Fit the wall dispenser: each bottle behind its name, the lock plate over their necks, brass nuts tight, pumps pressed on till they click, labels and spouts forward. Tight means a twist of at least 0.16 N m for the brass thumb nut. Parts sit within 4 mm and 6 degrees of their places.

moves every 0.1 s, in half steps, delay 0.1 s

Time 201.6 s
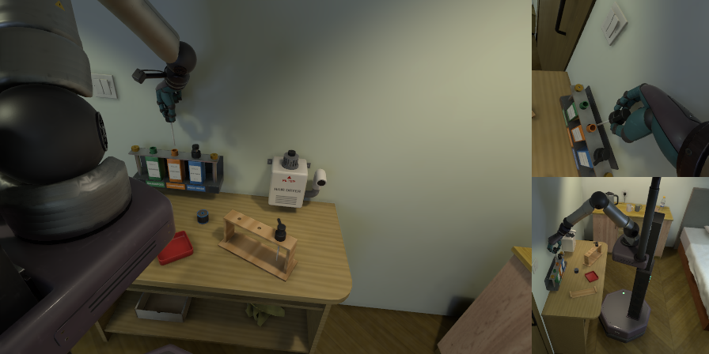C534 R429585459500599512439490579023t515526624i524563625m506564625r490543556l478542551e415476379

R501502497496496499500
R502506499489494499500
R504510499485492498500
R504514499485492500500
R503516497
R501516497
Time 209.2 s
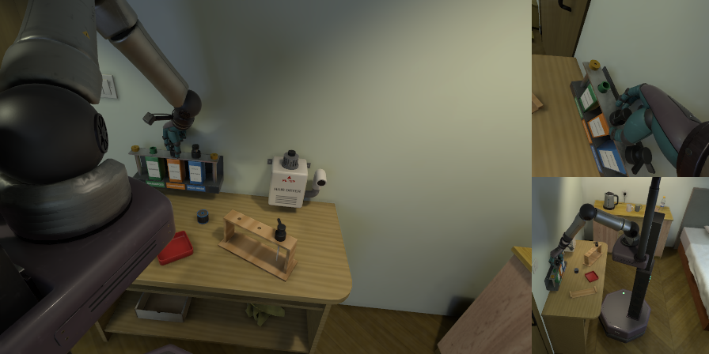C534 R430617459498600504441496581043t515518624i524576625m506576625r490541566l479539560e417496395

R506444492500504500500e492462473
R514420485500510500500e492444461
R533408471499524498500
R557408453499540498500
R582434433501558497500
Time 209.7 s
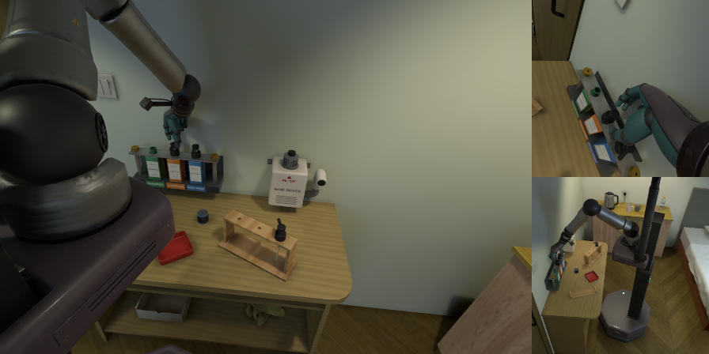C534 R434603456499600504450496587043t515518624i524576625m506576625r490540566l479539560e416485387

R599466419501570497500
R609496412501576497500e491472469
R610512409501580496500e480494483
R612520409501580496500e472508496
R611520407499580496500e470518503
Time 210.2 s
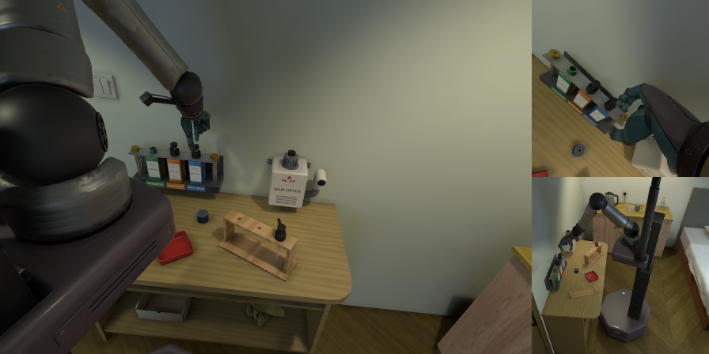C534 R454600439503600505499495600043t515518624i524576625m506576625r490540566l479539560e414479381

R613522406499580496500
R614522408499580496500
R614522408498582494500
R614522408498582494500
R614524408498582494500e498542534
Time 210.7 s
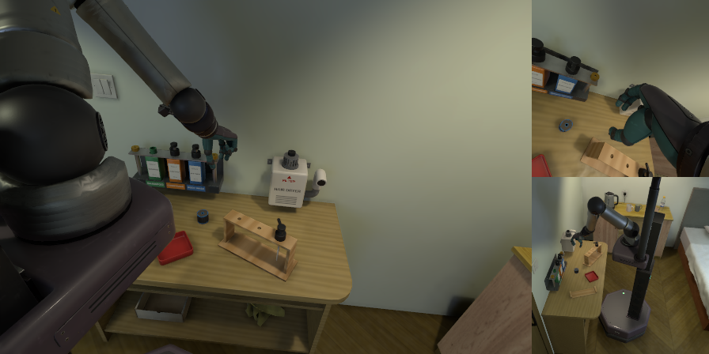C534 R477605421507600501553496585043t515518624i524576625m506576625r490540566l479539560e410484384

R615524410497580497500e512542540
R615524410497580497500e526540542
R613522411497580497500
R613522411497580497500
R612522409497580497500
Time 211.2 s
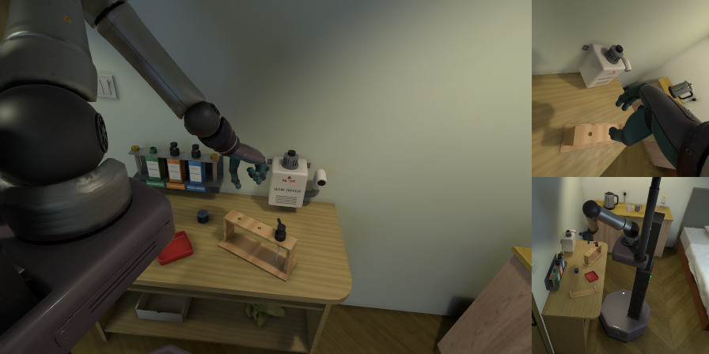C534 R500610404507600495590495544043t515518624i524576625m506576625r490540566l479539560e417492392

R611526411497580497500
R604530416496580499500
R586542432496572499500
R562552451496562499500
R537554470497546499500
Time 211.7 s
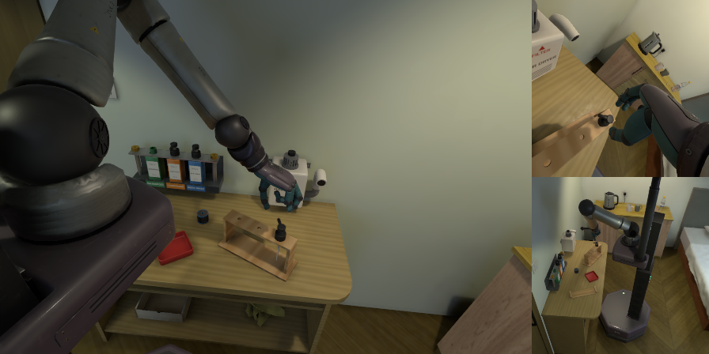C534 R520618388504599489599495490043t515518624i524576625m506576625r490540566l479539560e433499400

R518546484498532501500
R506528492500520500500
hold
R501504497
hold
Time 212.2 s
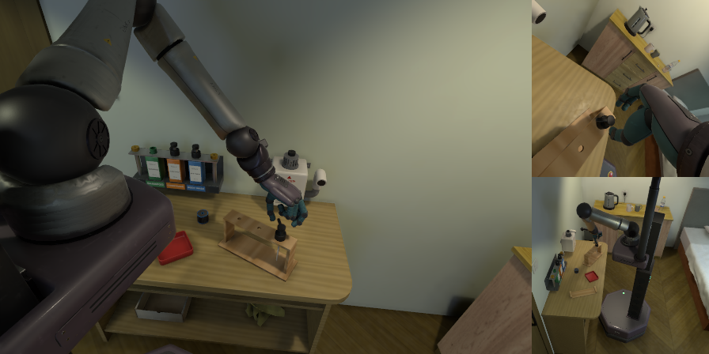C534 R521623387503599488597495478043t515518624i524576625m506576625r490540566l479539560e435505403

hold
R499510498
R497520499
R496534499
R496542501
R497548499500502500500
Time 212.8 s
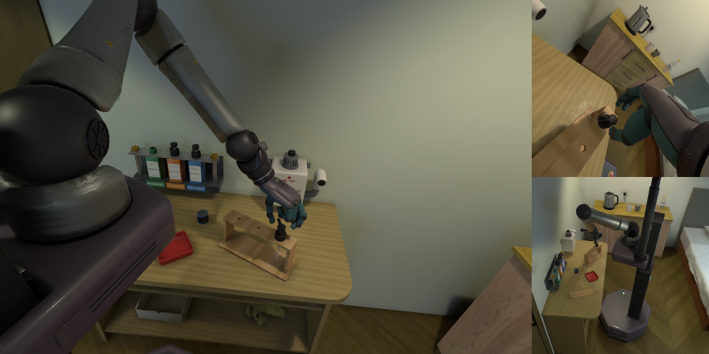C534 R521626387503599488597495478043t515518624i524576625m506576625r490540566l479539560e435510405

R499548498
R501540497
R501532497
R501520497
R499510498
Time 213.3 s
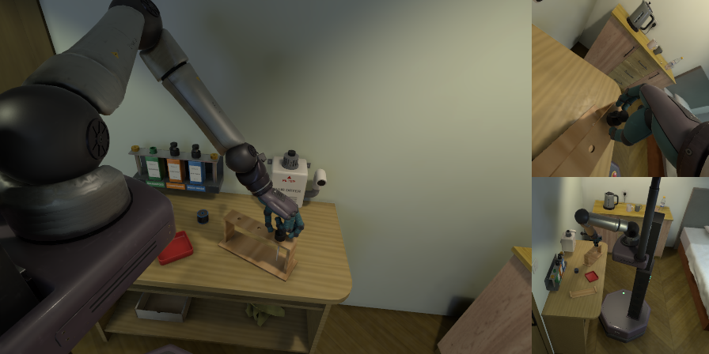C534 R521635387502599488597495477043t515518624i524576625m506576625r490540566l479539560e436517407

hold
hold
hold
Rt500504500i500495500m500496500
hold
Rt500504500i500495500
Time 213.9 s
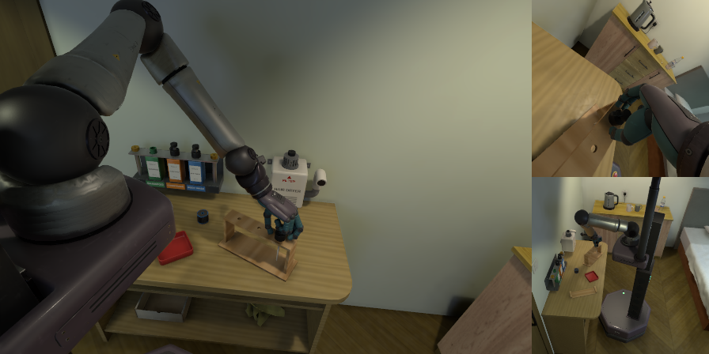C534 R521635387502599488597495477036t515521624i524571625m506572625r490540566l479539560e436518407

Rt500503500i500495500m500496500
Rt500503500i500496500
Rt500503500i500496500m501496500
Rt500503500i500495500m501496500
Rt500503500
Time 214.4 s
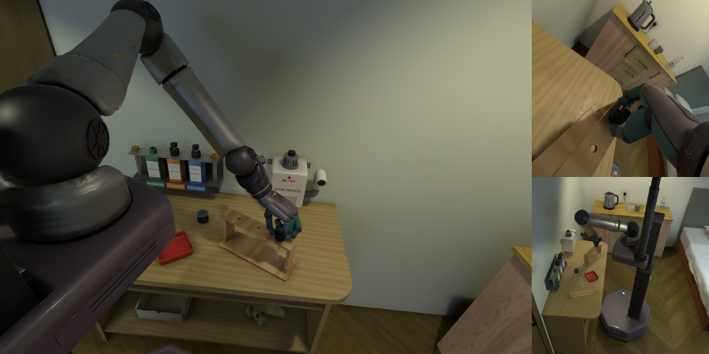C534 R521635387502599488597495477027t515524624i524565625m507567625r490540566l479539560e436518407

Rt500499500i499500500m500501500
Rt500510498i499496499m499497499r500500499l500500499
Rt502521494i498491497m499492497r500500497l500500497
Rt503528491i498487496m499487495
R501498497r500500497l501500497
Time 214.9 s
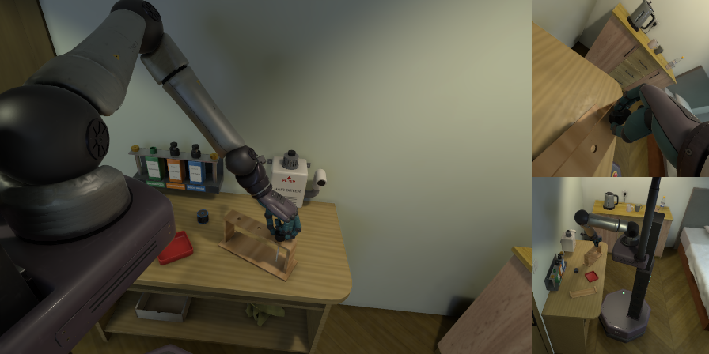C534 R521635387502599488597495477023t515527623i524564625m506567625r490540564l479539557e436518407

R501486497t502525492i498486496m500486495r500500497l501501498
R501470497r500500497l501501498
R501444497r500500497l500500498
R499422498t502526491r500500497l500500498
R499402498
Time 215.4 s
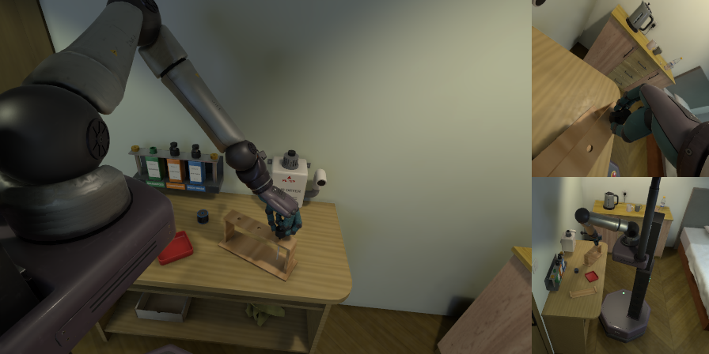C534 R521626387503599488597495478023t515527624i524563625m506566625r490540559l479540554e435511405

R499390498500498500500r500501498l500501498
R498384501500486500500
R489386504500472500500
R462400514500454500500r499501499l500501499
R434418524500438500500
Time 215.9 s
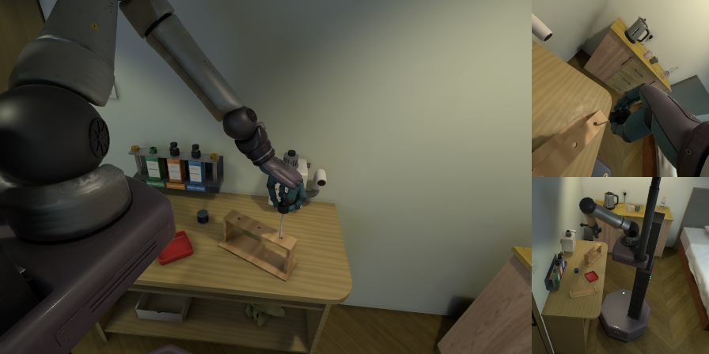C534 R519606388504599489599495490023t515527624i524563625m506566625r490541557l478541552e430490395

R403440538500428500500
R385456548500424500500r500501499l500500499
R374466554500424500500
R372470554500424500500e410464425
R370470553501426502500e419466422
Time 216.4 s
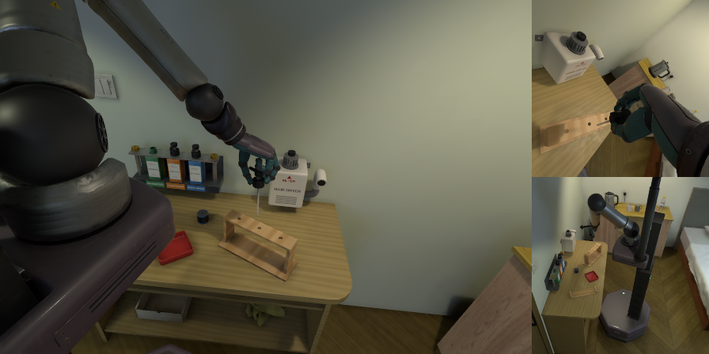C534 R497597398510599492592494540023t515527624i524563625m506566625r490542556l478542551e412479380

R372470552501426502500e433464420
R372470552501426502500e449462417
R372472554501424502500
R372472554501424502500
R372470554501424502500
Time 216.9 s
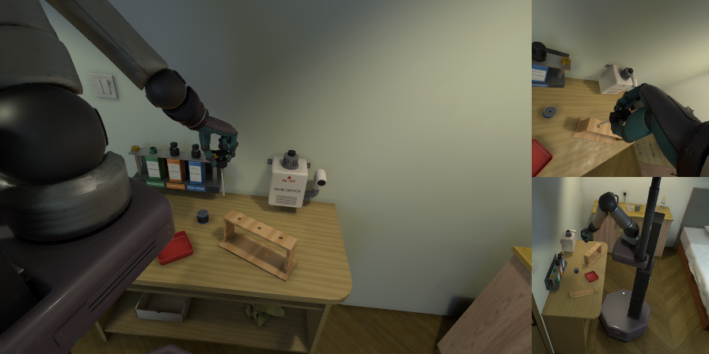C534 R469590411512599498555495583023t515527624i524563625m506566625r490542556l478542551e402472364

R372470554500424500500
R372470554500424500500
R372470554501424502500e531462451
R372470554501426502500e543464462
R372468554501426502500e551468474
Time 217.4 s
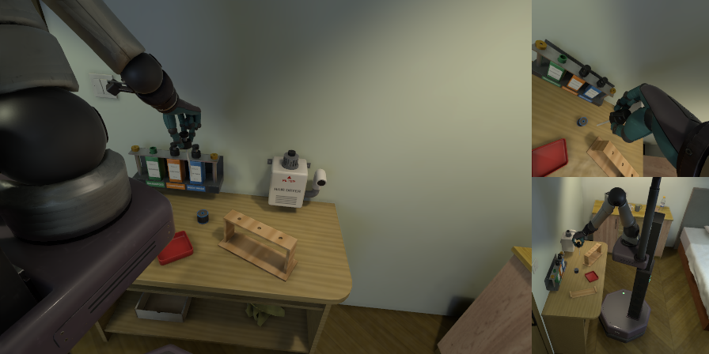C534 R446585421512599503511496599023t515527624i524563625m506566625r490542556l478542551e406464353

R373468556501424502500
R378470561503422501500
R385476567503422501500
R398484576501422502500e519514549
R411494584501420502500
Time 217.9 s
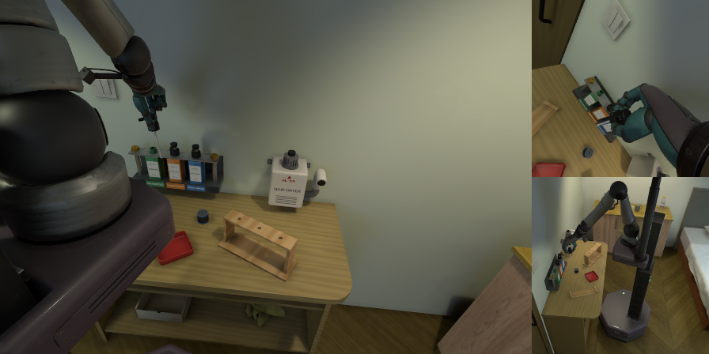C534 R421580434508599509459495591023t515527624i524563625m506566625r490542556l478542551e415461354

R430506593498420501500
R449516598498422501500
R471524595498430501500
R485526586501440502500
R498524568501456502500
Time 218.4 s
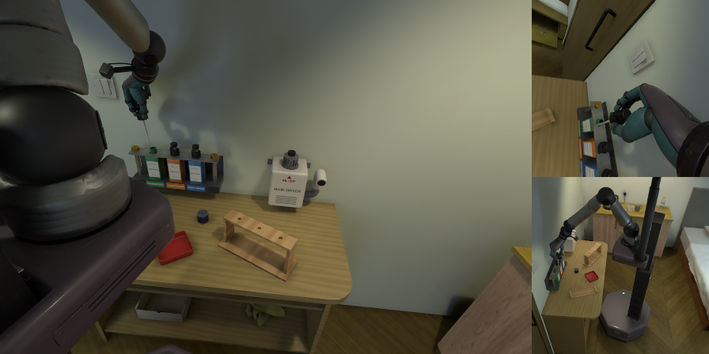C534 R410583454503599511419496559023t515527624i524563625m506566625r490542556l478542551e414472373

R500518548501470502500
R502510527501482502500
hold
hold
hold
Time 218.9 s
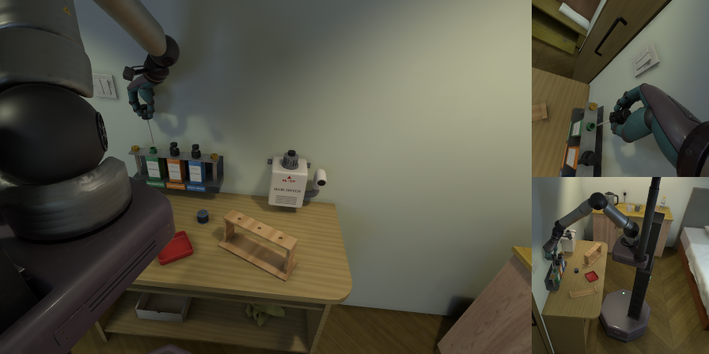C534 R410586460501599512412495547023t515527624i524563625m506566625r490542556l478542551e415478381

hold
R505502496496504501500
R507506496490508503500
R507510496489508504500
R506514498489506504500
R503516497
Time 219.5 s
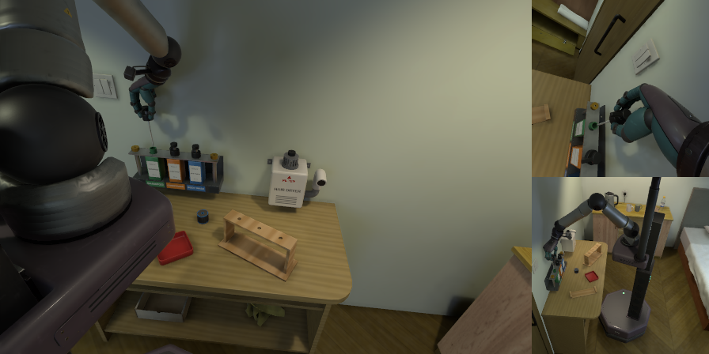C534 R411587460499600507414496550023t515527624i524563625m506566625r490542556l478542551e415480382

R503518497
hold
R501506497
hold
hold
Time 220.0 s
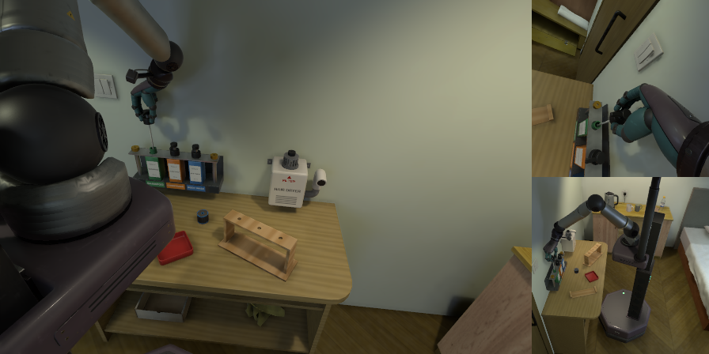C534 R411590460499600505414497551023t515527624i524563625m506566625r490542556l478542551e415481384

hold
R501510497
R501526497
R501552497
R501572497
R501586497501502502500
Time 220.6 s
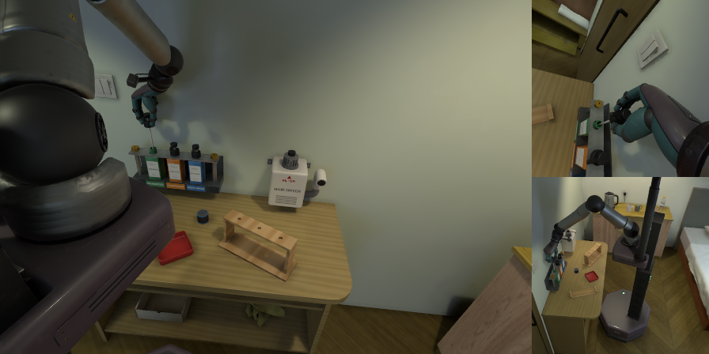C534 R411597460499600505414497551023t515527624i524563625m506566625r490542556l478542551e415485387

R501588496
R501576496
R501556496
R501534497502500499500
hold
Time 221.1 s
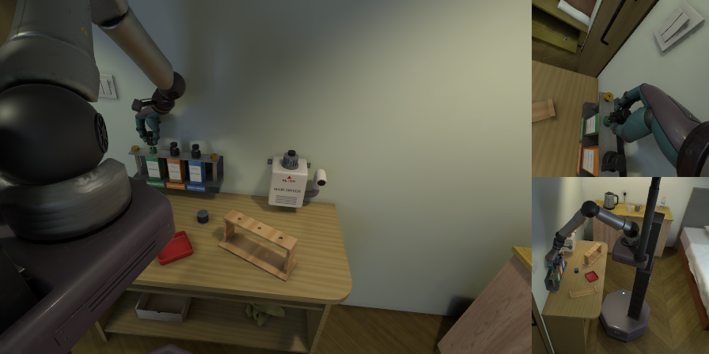C534 R411610460498600505414496551023t515527624i524563625m506566625r490542556l478542551e416493393

hold
hold
hold
R501500497
R501504497
R501508497
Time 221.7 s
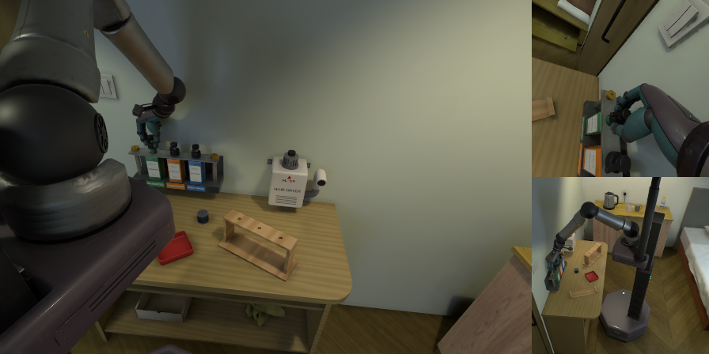C534 R411612460499600505414496551023t515527624i524563625m506566625r490542556l478542551e416494394

R502510499
R501508497
hold
hold
R501500497
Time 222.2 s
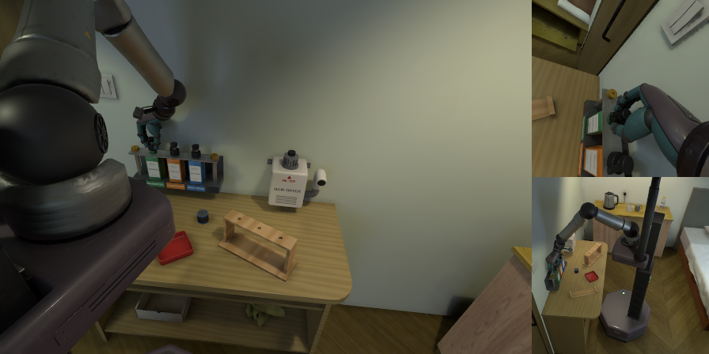C534 R411614460499600505414496551023t515527624i524563625m506566625r490542556l478542551e417495394

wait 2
R501506497
R501512497
R501520497
R501526497
R501528497
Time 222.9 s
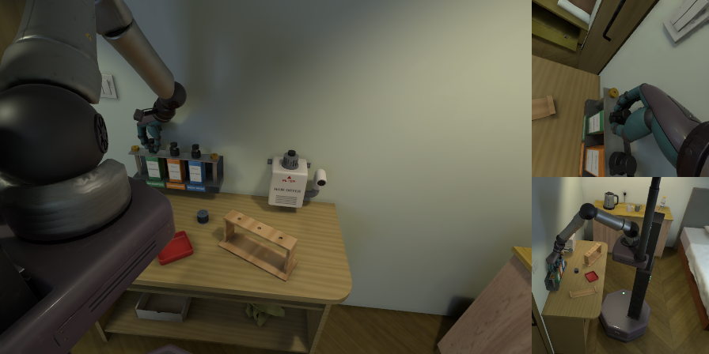C534 R411616460498600505414496551023t515527624i524563625m506566625r490542556l478542551e417497395

R501532497
R501540497
R501544497
hold
R503540497
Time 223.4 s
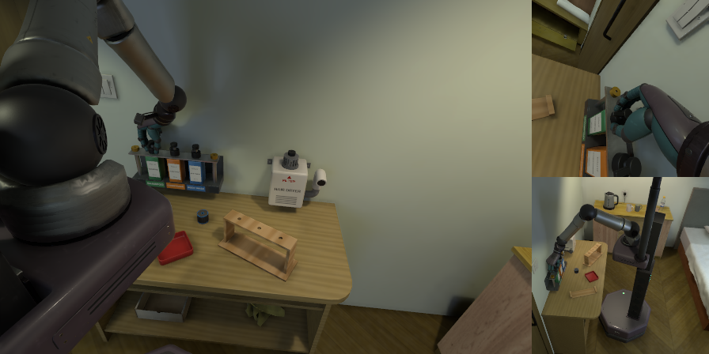C534 R410618460498600507414495551022t516526624i523562624m506564623r490542556l478542551e417498397

hold
hold
R503530497e494520508
R503520497498502501500
R505508496
R505498496
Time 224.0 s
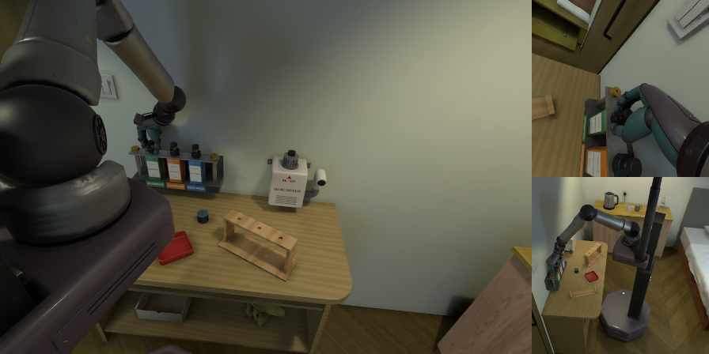C534 R410618460498600506414495552022t515526624i523561624m506564623r490542556l478542551e416498396

R503492497497502499500
R503488497
hold
hold
hold
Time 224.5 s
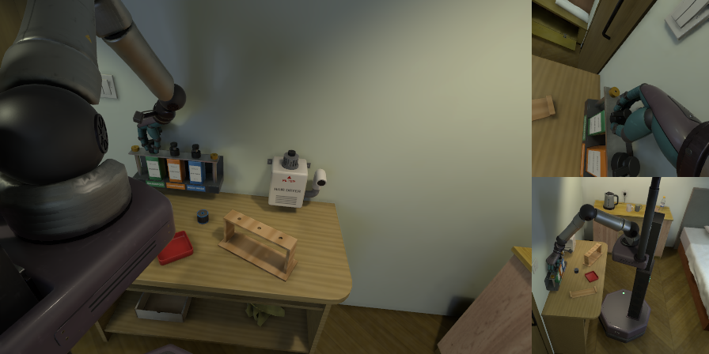C534 R411616460499600505415496553022t515527624i524562625m506565624r490542556l478542551e416497395

R501494497
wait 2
R501490497t503531488i498485494m499485494r500501500
R501486497t503532487m499484493
R501484497i497484494
Rt503532487i497485494
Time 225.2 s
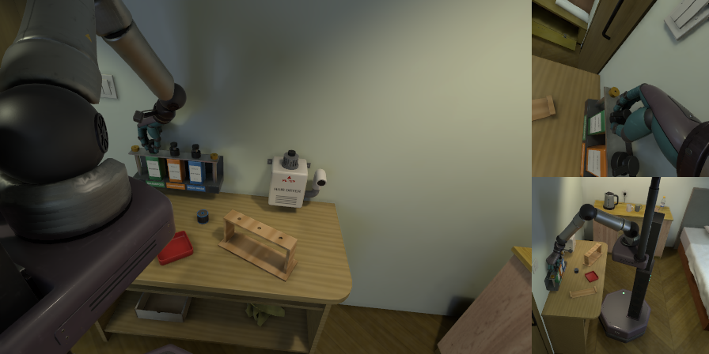C534 R411616460499600505415496552022t515527624i524562625m506565624r490543556l478542551e416496395

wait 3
R501494497
R501500497501498502500
R501510497t503533487m500485494
R501518497
R501526497
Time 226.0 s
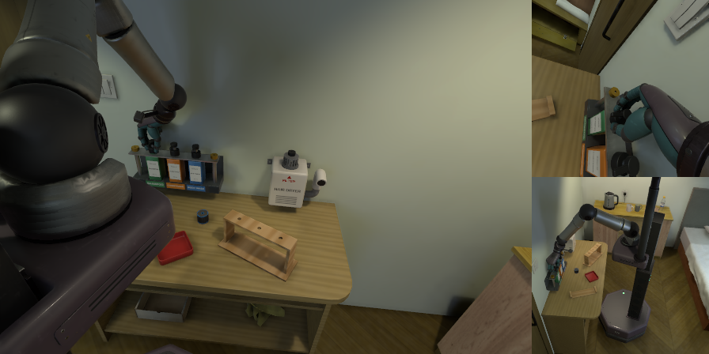C534 R411617460498600505415495552022t515527624i523562625m506565624r490543556l478542551e417497396

R501532496499500498500
R503540495
R503546495
hold
hold
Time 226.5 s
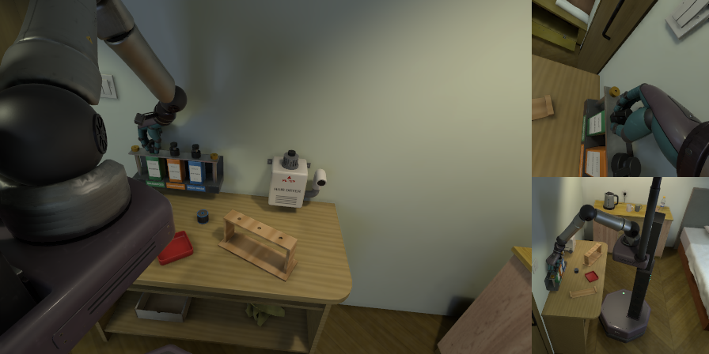C534 R410618461498600507415494552021t516526624i523561624m506564623r490543556l478542551e417499397

hold
hold
R504534492
R504524492
R505512494497502499500
R505500494
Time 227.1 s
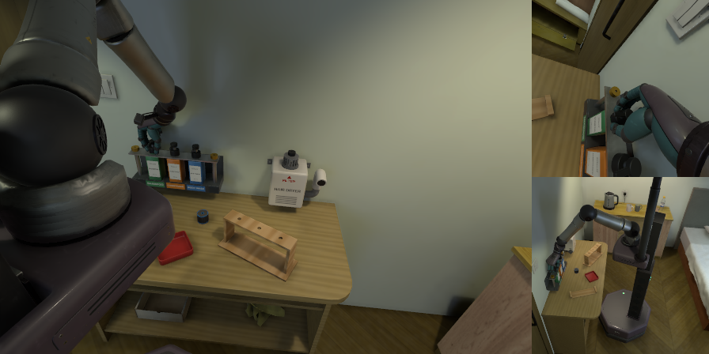C534 R410618460498600506415495552021t516526624i523561624m506564623r490543556l478542551e416498396

R503494495
R503492495
R503492495
Rt503530489i498487496m500487495r500500499
R503494495t502525492i498490497m500489496
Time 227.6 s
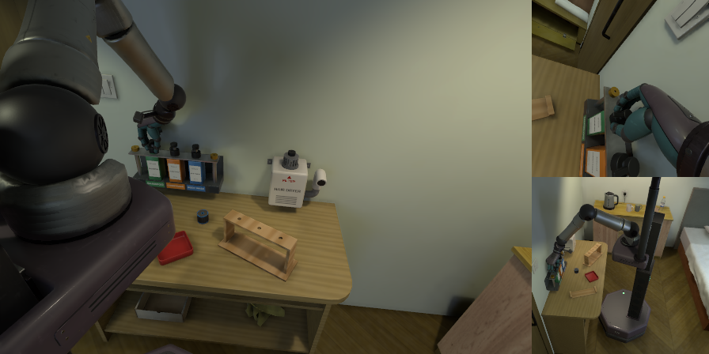C534 R411617460499600505415496552022t516527624i523561624m506565624r490543556l478542551e416497395

Rt502528490i498488496m500487495
Rt503531488i498485494m500485494
Rt503533487
R501494497m499485493
R501490497
R501484497
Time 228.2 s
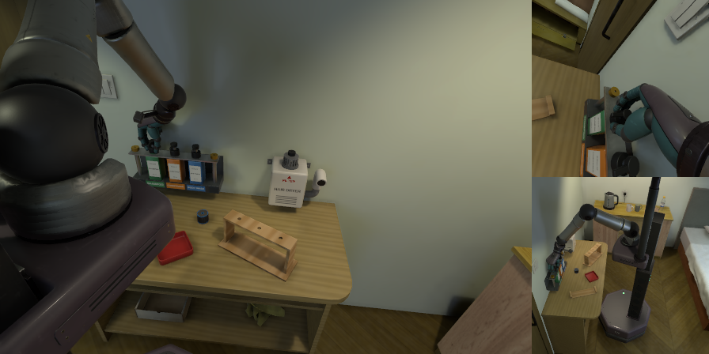C534 R411616460498600505415496552022t516527624i524561625m506565624r490543556l478542551e416497395

R501482497
hold
hold
hold
hold
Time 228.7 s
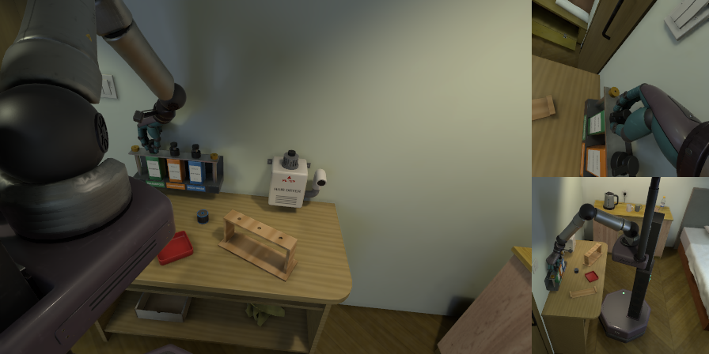C534 R411616460499600505415496552021t516527624i524561625m506565624r490543556l478542551e416496395

R501492497
R501504496500498500500
R500528494
R501534497
R501532497
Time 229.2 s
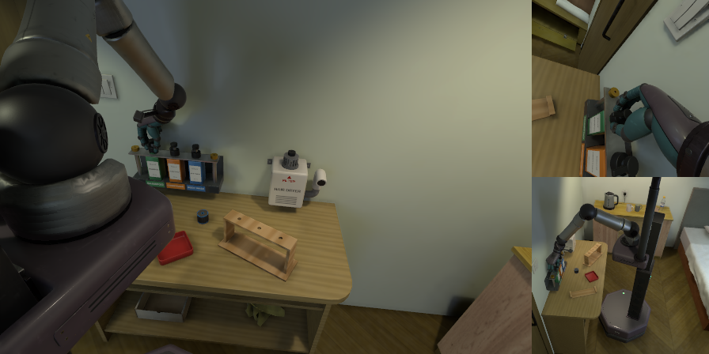C534 R411617460498600506415495552021t516527624i524561624m506564624r490543556l478542551e417497396

R503534495t503533486i497487495m500486495
R503542495
R503546497
R503546497
hold
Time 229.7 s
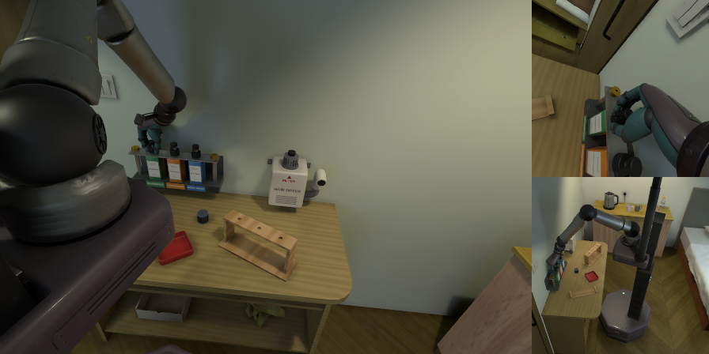C534 R411618460498600507415495552021t516526623i524561624m506564623r490543556l478542551e417499397

hold
hold
R503536497
R503528495498502501500
R503514497
R503502497498504501500
